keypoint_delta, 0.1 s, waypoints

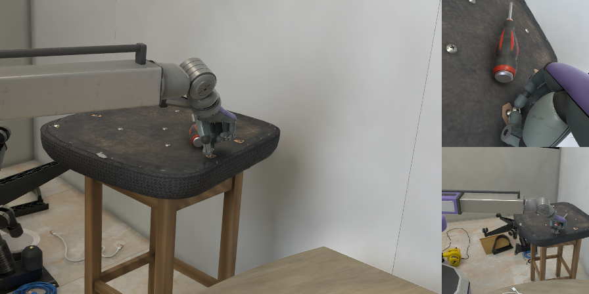R 21 578 1500, 14 99 -4, 28 0 96, 0, tips 18 36 102, 19 57 102, 7 35 83, -9 31 76, -18 31 67. Camera 783, 2 35 94, 100 -7 0

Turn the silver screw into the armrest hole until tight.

R513501496458503513480503498t500501500i501498500m500498496r500499496l502500496
